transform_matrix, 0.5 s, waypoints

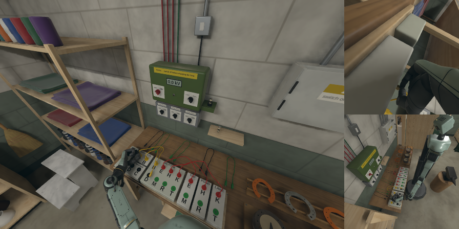R 518 -403 87, -38 -91 -17, 92 -39 1, 0, tips 21 46 128, 25 65 132, 8 52 80, -13 49 72. Base. Head -62 38. Camera 67 -73 839, 37 -70 -61, -88 -47 0
matrix: 0.081 0.920 -0.383 0.518 0.154 -0.391 -0.907 -0.403 -0.985 0.015 -0.174 0.087; gripper: 0.000; thumb: 0.021 0.046 0.128; index: 0.025 0.065 0.132; middle: 0.008 0.052 0.080; ring: -0.013 0.049 0.072
base: 0.000 0.000 0.000
head: -1.083 0.664

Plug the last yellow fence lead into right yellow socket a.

matrix: 0.068 0.920 -0.386 0.517 0.166 -0.392 -0.905 -0.404 -0.984 -0.002 -0.180 0.087; thumb: 0.021 0.041 0.128; index: 0.024 0.070 0.132; middle: 0.008 0.052 0.083; ring: -0.013 0.049 0.074
base: 0.000 0.000 -0.001
